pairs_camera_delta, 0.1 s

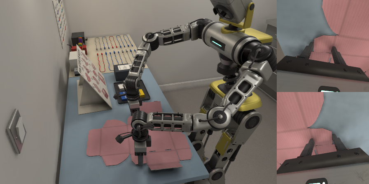R -24 137 1251, 3 88 48, -19 -47 86, 61. L 8 282 1013, 2 82 57, -3 -57 82, 61. Base. Camera 789, -3 -85 -52

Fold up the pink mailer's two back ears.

R: position x=+1 y=-7 z=-10 rotation rx=-1.7 ry=-2.8 rz=+5.4 grip=-1 | L: position x=+0 y=-11 z=-2 rotation rx=+0.5 ry=-3.6 rz=+4.6 grip=-1 | base forward=+0 left=+0 turn_left=+0.0
